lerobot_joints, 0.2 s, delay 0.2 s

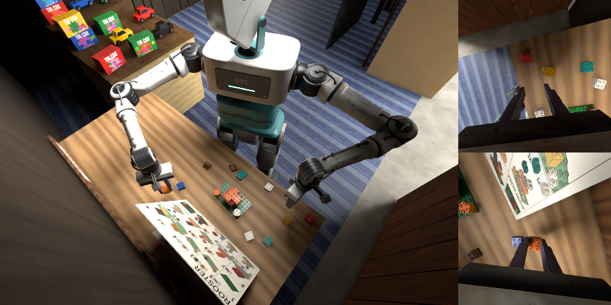R joints 79 42 -87 90 81 -85 12, 503 -226 75, 0 0 -100, 59 -81 1, 30. L joints 74 69 -85 120 80 -84 115, 378 300 83, 0 0 -100, 89 -46 0, 51. Torso joints 385. Base. Camera 749 195 938, -50 -22 -84, -34 94 -4
{"right_j1.pos": 78.6, "right_j2.pos": 42.1, "right_j3.pos": -87.3, "right_j4.pos": 90.1, "right_j5.pos": 81.2, "right_j6.pos": -85.1, "right_j7.pos": 11.9, "right_grip.pos": 24, "left_j1.pos": 73.8, "left_j2.pos": 68.5, "left_j3.pos": -84.9, "left_j4.pos": 120.0, "left_j5.pos": 79.9, "left_j6.pos": -84.2, "left_j7.pos": 114.7, "left_grip.pos": 40, "t1.pos": 385.2, "forward.pos": 0.0, "left.pos": 0.0, "turn_left.pos": 0.0}

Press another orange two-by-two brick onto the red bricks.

{"right_j1.pos": 80.6, "right_j2.pos": 30.9, "right_j3.pos": -87.9, "right_j4.pos": 96.1, "right_j5.pos": 81.7, "right_j6.pos": -88.3, "right_j7.pos": 17.6, "right_grip.pos": 0, "left_j1.pos": 73.9, "left_j2.pos": 68.6, "left_j3.pos": -84.9, "left_j4.pos": 120.0, "left_j5.pos": 80.0, "left_j6.pos": -84.2, "left_j7.pos": 114.6, "left_grip.pos": 40, "t1.pos": 384.6, "forward.pos": 0.0, "left.pos": 0.0, "turn_left.pos": 0.0}
